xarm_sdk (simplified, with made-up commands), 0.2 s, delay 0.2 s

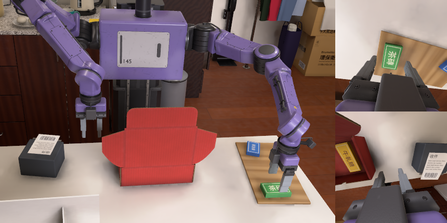R 443 -188 144, 0 -1 -100, 4 -100 1, 40. L 615 420 66, -1 0 -100, -100 -1 1, 80. Base. Camera 1526 -122 873, -85 15 -51, 13 99 7
right.set_servo_cartesian([443.3, -188.1, 144.0, 179.6, 0.0, 2.5])
right.set_gripper_position(359)
left.set_servo_cartesian([614.8, 420.4, 65.7, 179.5, 0.0, -89.2])
left.set_gripper_position(723)
base.move(0.0, 0.0, 0.0)

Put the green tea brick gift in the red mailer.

right.set_servo_cartesian([443.2, -188.2, 143.8, 179.6, 0.0, 2.5])
left.set_servo_cartesian([613.7, 419.8, 20.7, 179.5, -0.1, -89.8])
base.move(0.1, 0.0, 0.0)
